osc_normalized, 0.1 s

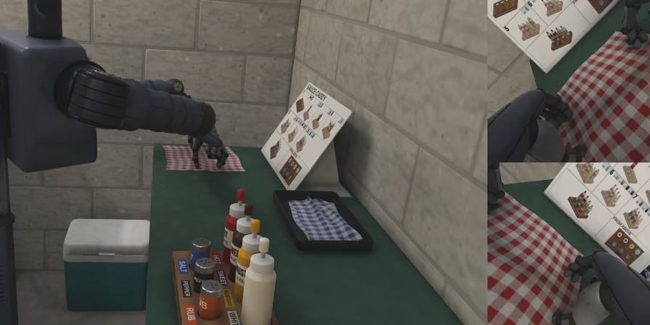R 609 110 16, 3 -2 -100, 91 -42 3, 55, tips 15 12 124, 24 82 125, 6 81 125, -10 40 66, -21 39 60. L 707 284 16, 2 -2 -100, -77 64 -3, 47, tips 15 -16 124, 21 -78 125, 4 -77 125, -12 -78 122, -27 -80 109. Base. Camera -407 -1200 605, 63 70 -33, 76 -64 9

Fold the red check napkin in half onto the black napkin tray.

[-0.001, 0.000, -0.007, 0.000, 0.000, 0.000, -0.15, 0.000, 0.000, 0.000, 0.000, 0.000, 0.000, 0.000, 0.000, 0.000, 0.000, 0.000, 0.000, 0.000, 0.000, 0.000, 0.000, -0.001, -0.008, 0.000, 0.000, 0.000, 0.04, 0.000, 0.000, 0.000, 0.000, 0.000, 0.000, 0.000, 0.000, 0.000, 0.000, 0.000, 0.000, 0.000, 0.000, 0.000, 0.000, 0.000, 0.000]
